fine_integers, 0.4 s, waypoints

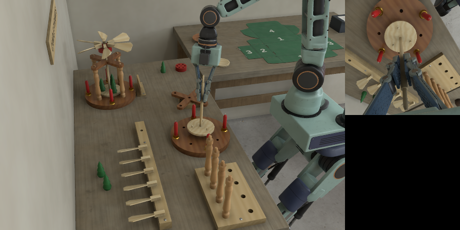R 418 -52 194, 11 17 -98, -87 49 -1, 9. Base. Camera 823 1000 900, -22 -79 -58, -96 27 -1
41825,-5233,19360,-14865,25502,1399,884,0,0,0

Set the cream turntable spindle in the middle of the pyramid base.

41815,-5270,18505,-14864,25501,1404,0,11,-14,0
